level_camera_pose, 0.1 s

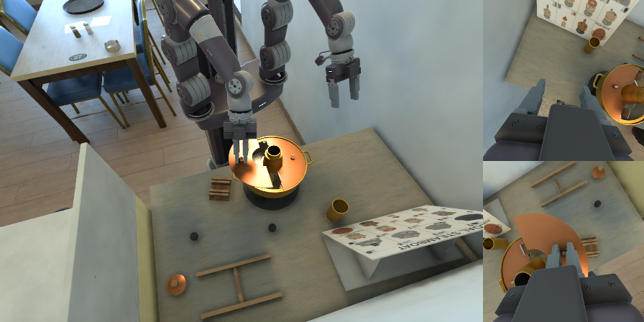R -32 613 425, -3 87 -49, -100 0 6, 15. L 317 562 615, 22 87 -45, -90 0 -44, 70. Base. Camera 877, -4 83 56, 100 5 0
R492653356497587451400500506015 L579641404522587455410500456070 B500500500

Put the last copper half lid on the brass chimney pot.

R496659362498588452400500505000 L579640404
